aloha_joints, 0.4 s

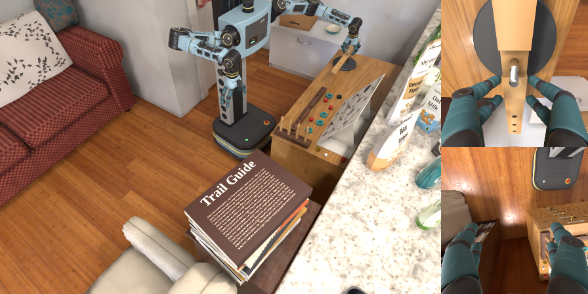R joints 35 119 -29 122 115 -85 -75, 322 -426 992, 0 0 -100, 0 100 0, 112, tips 19 -66 131, 19 66 131, -19 66 131, -19 -66 131. L joints 42 71 -50 65 65 -78 0, 440 622 765, -3 24 -97, -99 -13 0, 41, tips 19 29 131, 19 -29 131, -19 -29 131, -19 28 131. Torso joints 627. Base. Camera 1118 -1228 1972, -49 41 -77, 71 70 -8
[0.740, 1.238, -0.880, 1.129, 1.142, -1.357, 0.001, 0.37, 0.019, 0.029, 0.131, 0.019, -0.029, 0.131, -0.019, -0.029, 0.131, -0.019, 0.028, 0.131, 0.604, 2.083, -0.513, 2.135, 2.004, -1.475, -1.303, 1.00, 0.019, -0.066, 0.131, 0.019, 0.066, 0.131, -0.019, 0.066, 0.131, -0.019, -0.066, 0.131, 0.627, 0.000, 0.000, 0.000]

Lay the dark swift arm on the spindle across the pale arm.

[0.784, 1.298, -0.847, 1.249, 1.146, -1.466, 0.043, 0.27, 0.019, 0.022, 0.130, 0.019, -0.020, 0.130, -0.019, -0.020, 0.130, -0.019, 0.020, 0.130, 0.604, 2.084, -0.513, 2.135, 2.004, -1.475, -1.304, 1.00, 0.019, -0.066, 0.131, 0.019, 0.066, 0.131, -0.019, 0.066, 0.131, -0.019, -0.066, 0.131, 0.627, 0.000, 0.000, 0.000]
